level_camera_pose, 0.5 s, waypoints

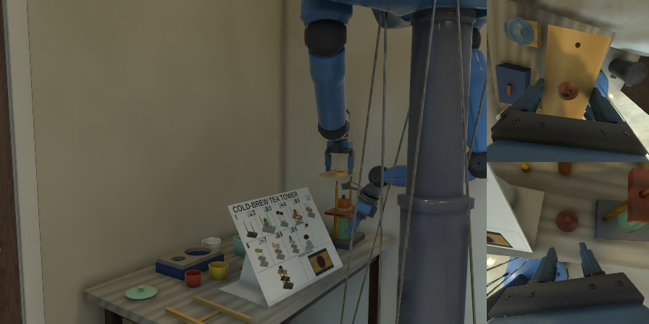R 389 417 1541, -35 89 29, 37 -16 92, 44. L 394 236 1780, 0 100 1, 83 0 -56, 85. Base. Camera 531, 0 11 99, 100 0 0
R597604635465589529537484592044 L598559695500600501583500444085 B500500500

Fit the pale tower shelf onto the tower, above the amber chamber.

L603561690500600501583500444075
